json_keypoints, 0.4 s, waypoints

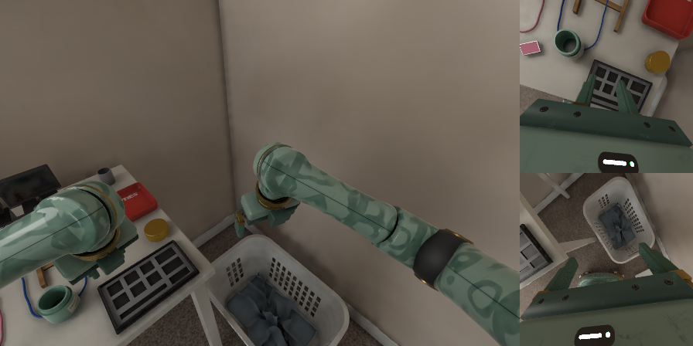R 545 -123 94, 28 6 -96, 18 -98 0, 110. L 509 199 112, 31 26 -92, 62 -78 -1, 38. Base. Camera 184 -21 542, 76 -19 -62, -25 -97 0
{"right": {"points": [511.7, -129.3, 209.5, 532.8, -58.7, 94.6, 556.7, -186.5, 94.1]}, "left": {"points": [472.6, 167.6, 222.3, 527.2, 176.0, 112.0, 491.4, 221.1, 112.8]}, "base": [0.0, 0.0, 0.000]}

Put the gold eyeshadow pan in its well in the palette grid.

{"right": {"points": [511.8, -129.1, 209.4, 532.8, -58.6, 94.4, 556.7, -186.4, 93.9]}, "left": {"points": [503.5, 265.2, 231.4, 550.6, 290.9, 120.2, 501.1, 320.1, 120.9]}}
